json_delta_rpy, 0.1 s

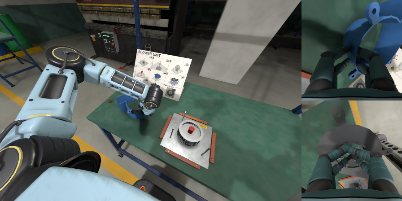R 305 -478 179, 0 0 -100, -93 35 0, 0, tips 19 -10 127, 19 -2 121, -19 18 131, -19 -17 131. L 444 241 69, 24 38 -89, 48 76 45, 0, tips 18 6 130, 19 -7 129, -19 -7 129, -19 6 130. Base. Head 27 46. Camera 125 35 551, 62 32 -72, 45 -89 0

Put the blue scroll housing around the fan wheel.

{"left": {"position": {"x": 0.4, "y": -0.6, "z": 9.6}, "rotation": {"roll": -0.2, "pitch": -0.2, "yaw": -4.0}}}
